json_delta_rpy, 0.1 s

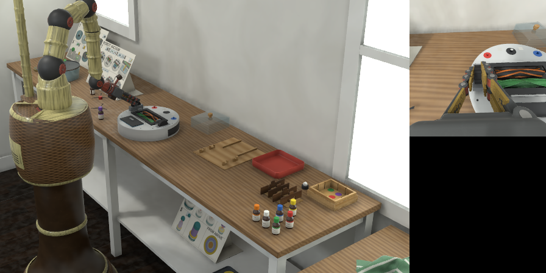R 572 235 124, 81 5 -58, 6 -100 0, 17. Base. Camera -889 -2663 1400, 50 75 -42, 83 -55 0

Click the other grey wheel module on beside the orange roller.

{"arm": {"position": {"x": 0.1, "y": 0.0, "z": -3.9}, "grip": 0.00}}
